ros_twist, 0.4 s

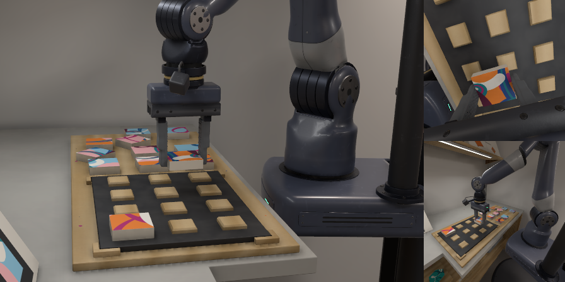R 338 233 78, 0 -1 -100, 97 23 0, 54. Camera 323 1143 338, -3 -97 -25, -100 3 2

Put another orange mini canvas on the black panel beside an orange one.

twist: {linear: {x: -0.008, y: 0.281, z: -0.015}, angular: {x: -0.01, y: 0.01, z: -0.05}}
gripper: {position: 0.045}
